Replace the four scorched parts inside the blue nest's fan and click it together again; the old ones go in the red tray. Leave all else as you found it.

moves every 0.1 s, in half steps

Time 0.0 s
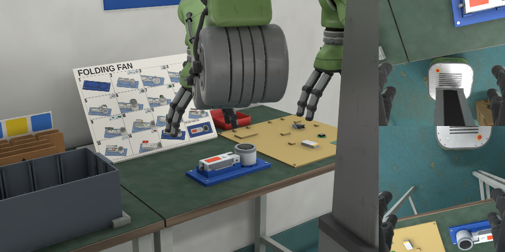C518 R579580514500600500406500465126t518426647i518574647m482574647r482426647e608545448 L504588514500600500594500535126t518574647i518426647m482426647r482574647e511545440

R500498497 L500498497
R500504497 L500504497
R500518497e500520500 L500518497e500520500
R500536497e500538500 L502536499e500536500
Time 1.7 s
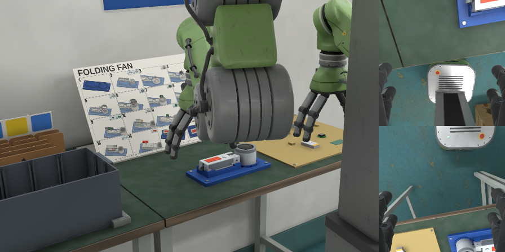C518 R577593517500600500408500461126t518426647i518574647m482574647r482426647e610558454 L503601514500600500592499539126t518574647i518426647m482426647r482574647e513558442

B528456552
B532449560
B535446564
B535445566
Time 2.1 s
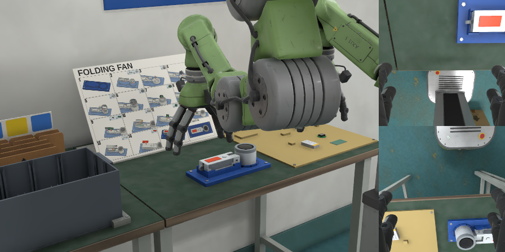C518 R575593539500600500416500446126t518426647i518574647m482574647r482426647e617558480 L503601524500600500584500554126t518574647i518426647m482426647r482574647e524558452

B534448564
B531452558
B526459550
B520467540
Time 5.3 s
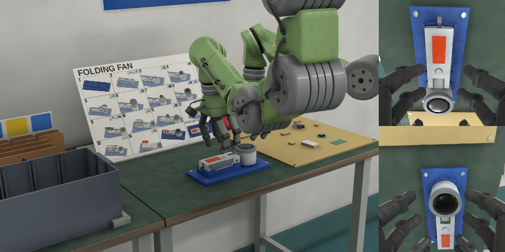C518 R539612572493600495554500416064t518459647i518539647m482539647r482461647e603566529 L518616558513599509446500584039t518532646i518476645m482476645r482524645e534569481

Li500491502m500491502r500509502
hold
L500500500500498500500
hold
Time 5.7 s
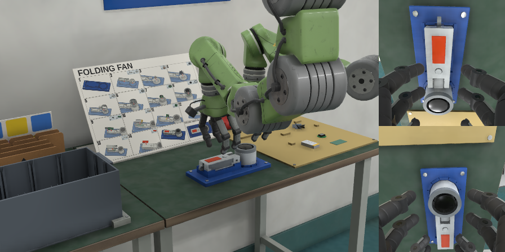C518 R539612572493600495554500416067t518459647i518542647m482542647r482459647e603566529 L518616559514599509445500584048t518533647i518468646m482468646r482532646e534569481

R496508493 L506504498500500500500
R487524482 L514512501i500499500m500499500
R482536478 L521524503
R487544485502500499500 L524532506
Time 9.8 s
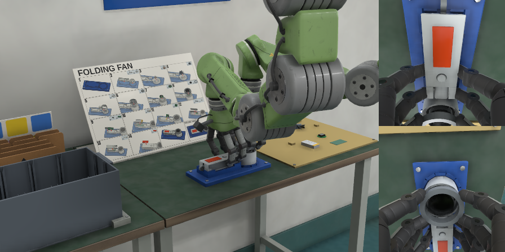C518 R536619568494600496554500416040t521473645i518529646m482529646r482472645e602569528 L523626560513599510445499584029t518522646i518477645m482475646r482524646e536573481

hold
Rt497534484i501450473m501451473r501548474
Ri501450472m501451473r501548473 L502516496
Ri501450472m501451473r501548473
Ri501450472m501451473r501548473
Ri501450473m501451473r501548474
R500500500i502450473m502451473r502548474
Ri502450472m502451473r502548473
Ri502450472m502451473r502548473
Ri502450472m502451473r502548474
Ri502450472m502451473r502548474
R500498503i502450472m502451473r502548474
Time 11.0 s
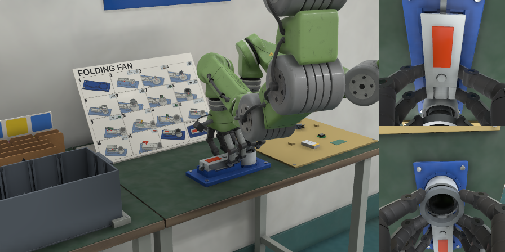C518 R536619568494600496554500416040t521473645i518529646m482529646r482472645e602569528 L523626560513599509445499584029t518522646i518477645m482475646r482524646e536573481

R502488512i502450472m502451473r502548473 L502512496
R502478527i502450472m502451473r502548474 L502508496
R495484559i502450472m502451473r502548474 L500504497
R488500588i502450472m502451473r502548474 L500502497
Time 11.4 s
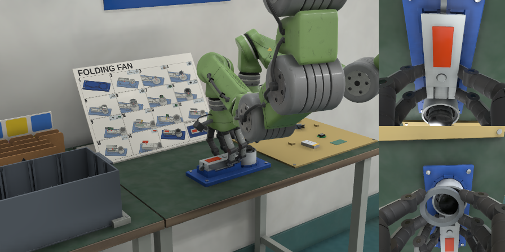C518 R535616575494600496554500416040t521473645i518529646m482529646r482472645e599567531 L523626560513599509445500584029t518522646i518477646m482475646r482524646e536573481

R483514605i502450472m502451473r502548474 L500502497503500495500
R483528608t497534484i503450472m503451473r503548474 L499500496507500489500
R486552587i503450472m503451473r503548474 L499500496508500488500
R489572559i503450472m503451473r503548474 L499500496508500488500
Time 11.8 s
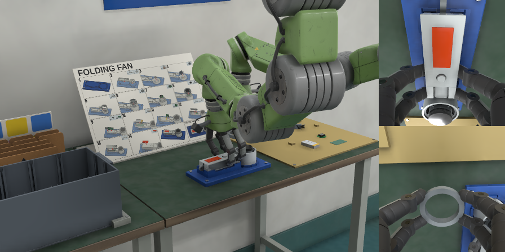C518 R532622596495600495554499416040t520473645i518529646m482529646r482472645e590566544 L522626560519598512445500584029t518522646i518477646m482475646r482524646e535574479

R495570528i503450472m503451473r503548474 L499500496508500488500
R499552508i503450472m503451473r503548474 L499500496508500488500
R502528499i503450472m503451473r503548474
Ri503450472m503451473r503548474
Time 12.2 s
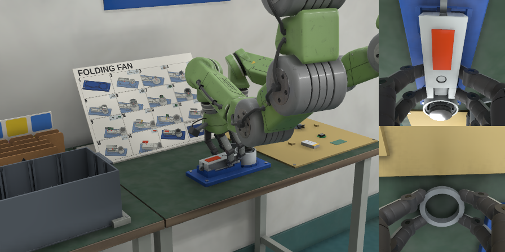C518 R531633600494600496554499416040t520473645i518529646m482529646r482472645e588569547 L522625560525595517445500584029t519522646i518477646m482475646r482524646e534575478

Ri503450472m503451473r503548474
Ri503450472m503451473r503548474
Rt498527489i503460482m503461482r503538483 Lt500473487i500539480m500540480r500461480
Rt499509497i501485496m501485496r501514496 Lt500490497i500515496m500515496r500485496
Rt500499500i500500501m500500501r500500501 Lt500501500i500500501m500500501r500500501
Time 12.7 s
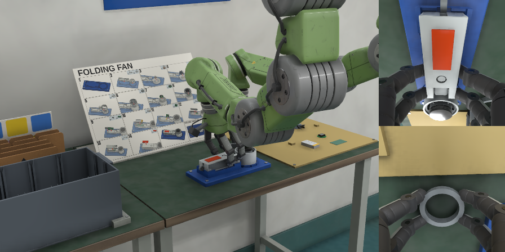C518 R531633600494600496554500416041t521473645i518529646m482529646r482472646e588569547 L522625560525595517445500584030t519522646i518476646m482475646r482524646e534575478

Rt500499500i500501500m500501500r500499500 L500502497t500501500i500499500m500499500r500501500
Rt500499500i500502500m500502500 Lt500501500i500499500m500499500r500501500
Rt500499500i500502500r500500499 L500502497t500501499i500499499m500499499r500501499
Rt499495500i500506501m500505500r500496500 Lt500505500i500495500m500495500r500504500
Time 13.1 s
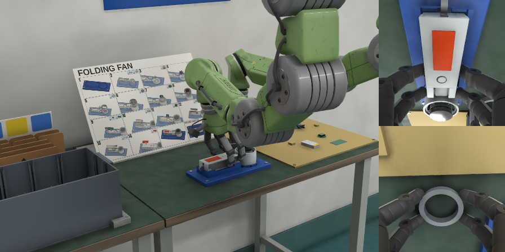C518 R531633600494600496554500416045t521470646i518531646m482532646r482468646e588569547 L522626560525595517445500584035t519525646i518474646m482472647r482527647e534575478

Rt498491501i500510501m500508500r500492500 Lt500508500i500492500m500493499r500507499
Rt498490501i500512501r500491501 Lt500508501i500494501m500495500r500506500
Rt498495500i500512500m500504500r500495500 Lt500504500m500498500r500503500
Rt499499500i500510500r500499500 Lt500501500
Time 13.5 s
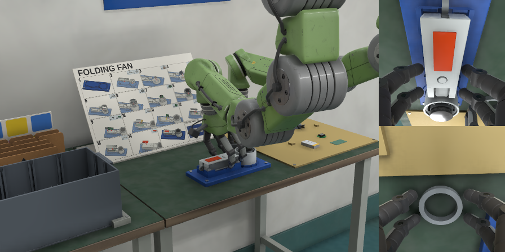C518 R531633600494600496554500416062t519460647i518538646m482539646r482460647e588569547 L522626559525595517445500584050t519533646i518467647m482467646r482533646e534575477

Ri500508500
Ri500506501
hold
Ri500503501
Ri500502501
Ri500501501
R500500497 L500496497
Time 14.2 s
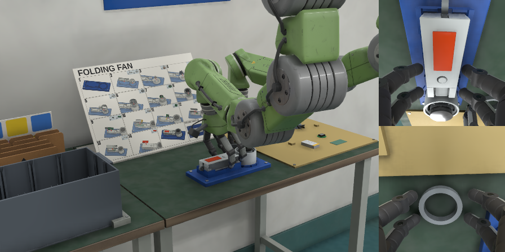C518 R531633600494600496554500416066t518461646i518543647m482539646r482461646e588569547 L522626559525595517445500584050t519533646i518467647m482467646r482533646e534575477

R500486497i500500501 L497482497
R503468497i500499501 L496468495497500503500
R516444497503500500500i500497500 L497468497487502519500
R535432495503500497500i500496499 L503478497475502536500
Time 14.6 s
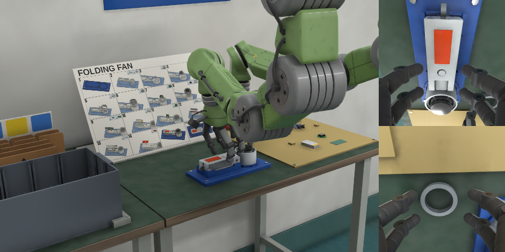C518 R533625599494600497554501416065t518461646i518542647m482539646r482461646e590568546 L521621559517598511446500584050t519533646i518467647m482467646r482533646e535573479

R552432493503500495500 L507488502470500546500
R560442494504500492500 L508496504472500544500
R552458493502500493500 L507500502478500536500
R536472496502500493500 L503500500485500526500
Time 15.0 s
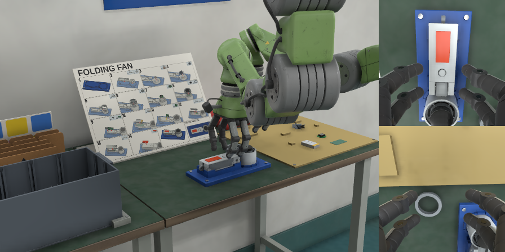C518 R544615598498600500554501416062t518461646i518539646m482539646r482461646e595565542 L522620559489599493446500584050t519533646i518467647m482467646r482533646e539568487

R517486496 L502500499493500514500
hold
R500498497
hold
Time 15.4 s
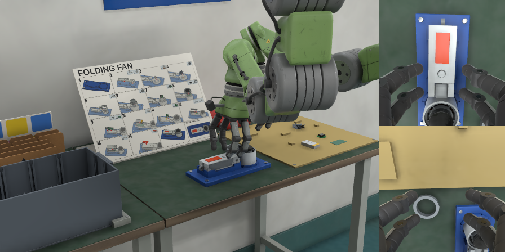C518 R545614598500600500554500416062t518461646i518539646m482539646r482461646e596564541 L522620559485598491446499584050t519533646i518467647m482467646r482533646e540567488

hold
hold
R500498497
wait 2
R500498497t500499501i500502501m500502501r500499501
Rt500490502i500510502m500511502r500490502
Rt500478502i500522502m500523502r500478502
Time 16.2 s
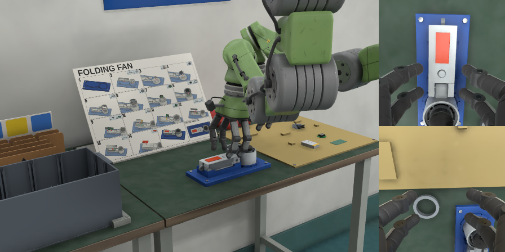C518 R545614598500600500554500416065t518460647i518540647m482540647r482460647e596564541 L522620559485598491446499584050t519533646i518467647m482467646r482533646e540567488

R500498497t500474501i500529500m500530500r500471500
Rt500478499i500525498m500525498r500475498
Rt500486498
Rt500493498
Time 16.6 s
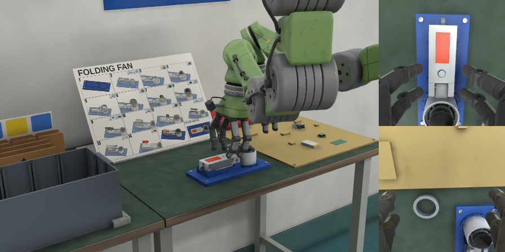C518 R545614598500600500554500416126t519429648i518572647m482572647r482428647e596564541 L522620559485598491446499584050t519533646i518467647m482467646r482533646e540567488

hold
hold
Lt500502501i500498500m500498501r500502501
Lt500512504i500488503m500488503r500512503
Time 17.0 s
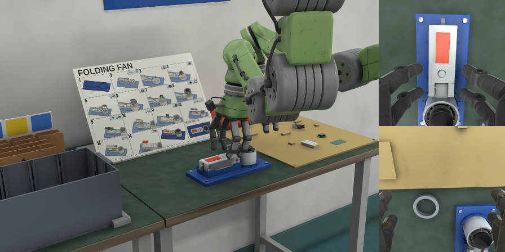C518 R545614598500600500554500416126t519426647i518574647m482574647r482426647e596564541 L522620559485598491446499584050t519534646i518467647m482466647r482533647e540567488

Lt500526504i500473503m500474503r500526503
Lt500532500i500465500m500466500r500535500
Lt500528497i500470497m500471497r500530497
hold
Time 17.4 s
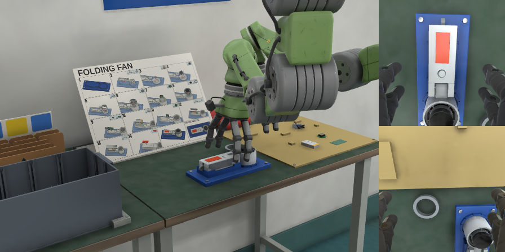C518 R545614598500600500554500416126t519426647i518574647m482574647r482426647e596564541 L522620559485598491446499584117t519567649i518433649m482433649r482567649e540567488

Li500493498r500507498
hold
hold
Rt500506500i500495500m500495500r500505500 Lt500492500i500505500m500505500r500495500
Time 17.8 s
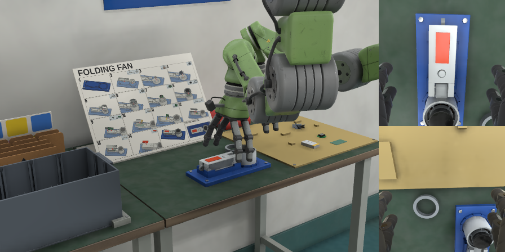C518 R545614598500600500554500416126t519426647i518574647m482574647r482426647e596564541 L522620559485598491446499584126t519574647i518426647m482427647r482574647e540567488

Rt500512500i500489500m500489500r500511500 Lt500488500i500511500m500511500r500489500
Rt500512500i500489500m500488500r500511500 Li500511500m500512500r500489500
Rt500509500i500490500m500489500r500511500 Lt500492499i500510499m500511499r500490499
Rt500506500i500490500m500489500r500511500 Lt500494499i500510499m500511499r500490499
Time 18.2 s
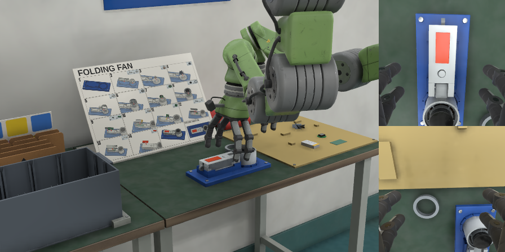C518 R545614598500600500554500416106t518439647i518561647m482561647r482439647e596564541 L522620559485598491446499584106t519561647i518439647m482440647r482561647e540567488

Rt500505500i500489500m500489500r500511500 Lt500495500i500510500m500511500r500489500
Rt500505500i500490500m500489500r500511500 Lt500495500i500512500m500513500r500488500
Rt500506500i500490500m500489499r500511499 Lt500493500i500512498m500513496r500488498
Rt500507500i500489496m500489494r500511495 Lt500492500i500511495m500512492r500488494
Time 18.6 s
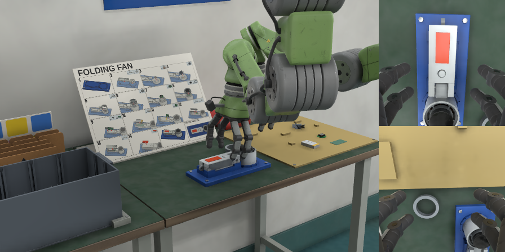C518 R545614598500600500554500416089t518445647i518550647m482549647r482451647e596564541 L522620559485598491446499584089t519555647i518450647m482452646r482549647e540567488

Rt500508500i500489492m500488489r500511490 Lt500492500i500512489m500513486r500488488
Rt500509498i500488486m500488485r500512485 Lt500492498i500513486m500510488r500488486
Rt500509495i500489487m500489489r500511488 Lt500491494i500507491m500504493r500496493
Rt500509491i500490491m500490494r500510493 Lt500491491i500503494m500502497r500496495
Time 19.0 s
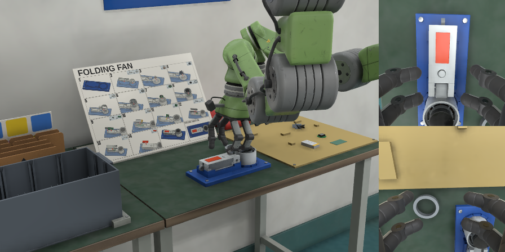C518 R545614598500600500554500416060t518457645i518533634m482531632r482468633e596564541 L522620559485598491446499584058t519543645i518468633m482469632r482532633e540567488

Rt500509488i500492496m500497498r500503498 Lt500490488i500501498
Rt500511489i500497499m500496500r500505500 Lt500488493i500505498m500505498r500494498
Rt500509493i500497500r500503500 Lt500482497i500521491m500521491r500479491
Rt500508496i500498500 Lt500503502i500500499m500499500r500500499
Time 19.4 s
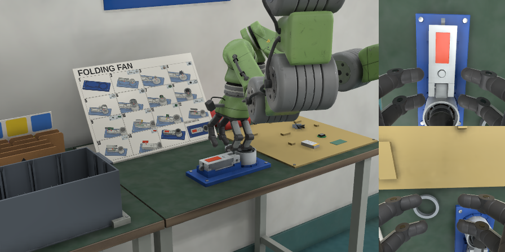C518 R545614598500600500554500416042t518469633i518527631m482527631r482473631e596564541 L522620559485598491446499584043t519530634i518471631m482471630r482529631e540567488

Rt500499502i500493498m500494498r500506498 Lt500504496i500495501m500494502r500505501
Rt500511495i500480491m500480491r500520491 Lt500506495i500489504m500489504
Rt500503499i500497499m500496499r500504499
Rt500502499i500506502m500505502r500494502
